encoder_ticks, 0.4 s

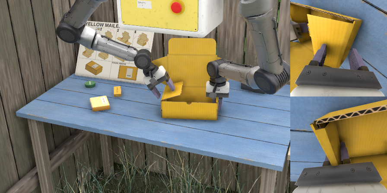R joints 16 16 -61 86 22 -80 38, 345 -53 32, 1 1 -100, -31 95 1, 14. L joints 16 52 -76 113 33 -37 84, 273 159 93, 16 -49 -85, -26 81 -52, 64. Torso joints 575. Base. Camera -1207 -564 871, 79 44 -44, 47 -88 -5
2234,2230,1351,3028,2301,1134,2484,14,2234,2635,1187,3330,2425,1631,3001,64,575,0,0,2048

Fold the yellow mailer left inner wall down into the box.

2232,2222,1346,2999,2298,1151,2477,14,2249,2604,1187,3340,2408,1505,3029,50,574,0,0,2048
